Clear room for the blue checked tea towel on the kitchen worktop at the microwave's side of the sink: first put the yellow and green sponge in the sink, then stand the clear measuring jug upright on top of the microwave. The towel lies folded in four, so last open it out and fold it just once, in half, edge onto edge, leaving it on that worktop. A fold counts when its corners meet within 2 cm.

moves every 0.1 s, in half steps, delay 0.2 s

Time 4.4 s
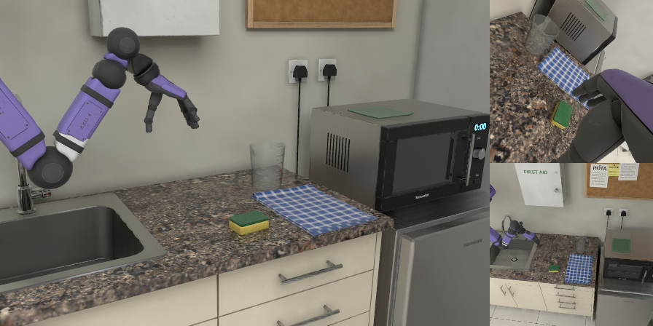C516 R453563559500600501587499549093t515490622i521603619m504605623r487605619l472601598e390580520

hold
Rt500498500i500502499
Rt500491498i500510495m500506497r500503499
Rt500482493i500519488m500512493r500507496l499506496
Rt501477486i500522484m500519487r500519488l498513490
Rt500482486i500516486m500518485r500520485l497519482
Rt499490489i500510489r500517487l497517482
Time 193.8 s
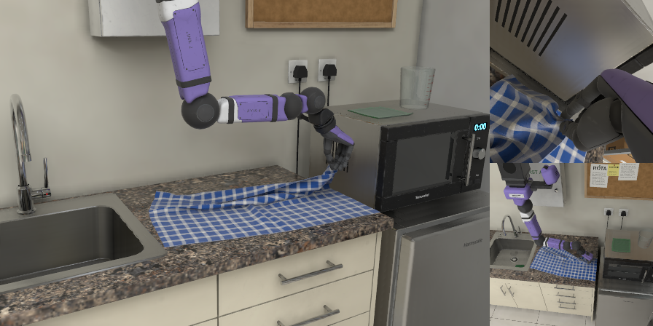C516 R571605612497600498589503545000t516542622i522555621m505542620r487547620l472550606e473554565

R537540459501508498500t507540472
R539542462501506498500
R539544466500506500500
R538548470
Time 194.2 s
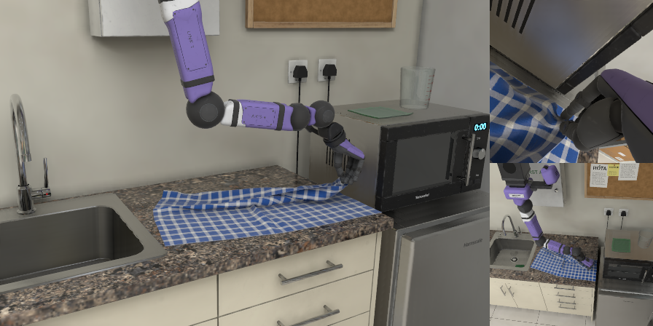C516 R578613602498600499591502540000t516542622i522555621m505542620r487547620l472550606e476554564

R539548474499504502500
R537544476499504502500
R525528485
hold
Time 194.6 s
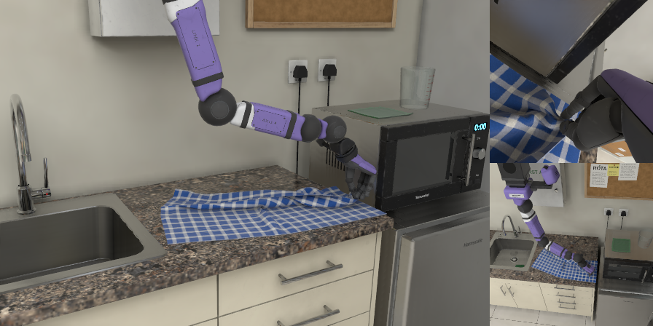C516 R586623596497600499593503538000t516542622i522555621m505542620r487547620l472550606e485552565

hold
R498500499
hold
hold
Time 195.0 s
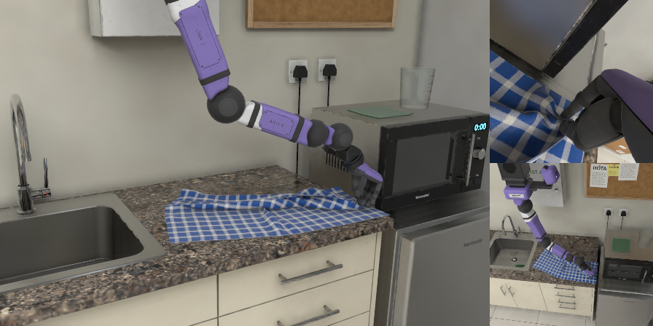C516 R589626594497600499593503536000t516542622i522555621m505542620r487547620l472550606e489550565

hold
R488470517499496496500
R476438537496494493500
R468424551497492491500
R470424552497494491500
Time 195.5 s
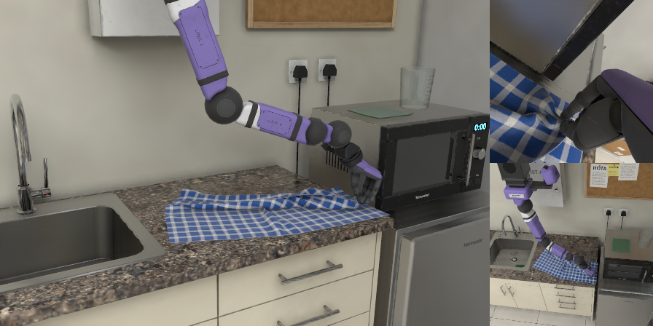C516 R588622596499600498593502538000t516542622i522555621m505542620r487547620l472550606e487551565

R467428553498492493500
R466430559499492496500
R466434559499492498500
R465436561501490498500
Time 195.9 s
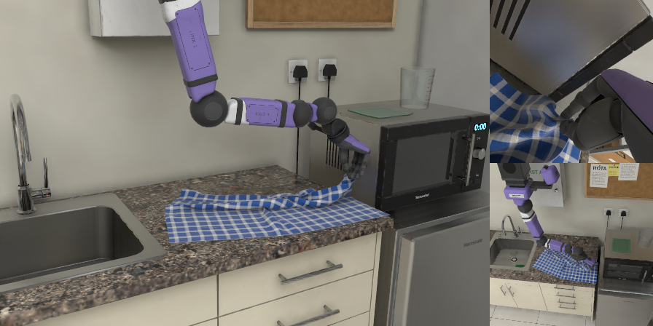C516 R581607607505600496590497543000t516543622i522555621m505542620r487547620l472550606e478553566

R465440562502490501500
R464444564501490502500
R460448570501490504500
R458454571501488504500
